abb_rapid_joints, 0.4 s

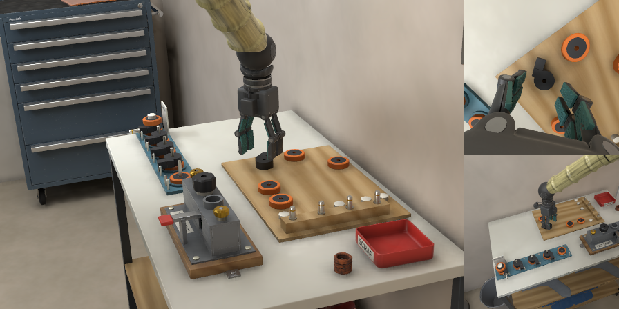R joints 103 14 41 79 -63 -50 12, 845 -62 59, 0 0 -100, 60 -80 0, 66. Torso joints 810. Camera 311 -1546 686, 28 88 -38, 95 -32 -6
MoveAbsJ [103.1,14.0,40.8,79.0,-62.7,-50.0,12.0], vmax, fine, tool0;
g_MoveTo 65.9;
Set_torso [810.4];

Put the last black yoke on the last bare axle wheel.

MoveAbsJ [100.8,13.6,40.8,77.7,-63.9,-48.9,12.4], vmax, fine, tool0;
Set_torso [811.3];
